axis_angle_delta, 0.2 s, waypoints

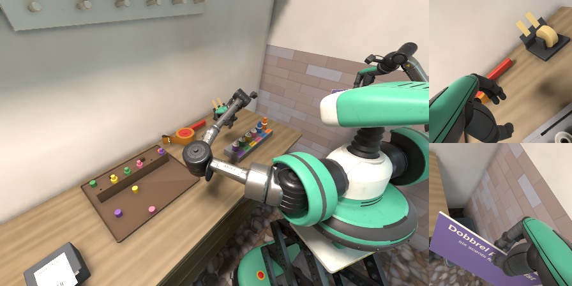R 395 -394 342, 0 0 -100, 94 -33 0, 0, tips 16 39 124, 25 52 126, 6 52 125, -10 43 56, -22 42 51. L 579 192 169, 2 -3 -100, -94 -33 -1, 42, tips 15 -18 124, 24 -75 126, 6 -75 126, -10 -40 66, -21 -39 59. Base. Camera -177 538 717, 72 -27 -63, -34 -94 2

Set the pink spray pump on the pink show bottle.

right position: 0.0 0.0 0.0; rotation: -0.96 0.11 -0.24 0.1; thumb: 0.1 1.8 -0.7; index: -0.3 -0.9 -0.3; middle: 0.0 -0.8 -0.4; ring: 0.0 -0.1 0.0; little: 0.0 0.0 0.0
left position: -0.7 5.6 0.1; rotation: 0.12 0.16 0.98 2.6; gripper: 4.2; thumb: 0.0 0.0 0.1; index: 0.0 0.0 0.0; middle: 0.0 0.0 0.0; ring: 0.0 0.0 0.0; little: 0.1 0.0 -0.1
base: 0.0 0.0 0.0
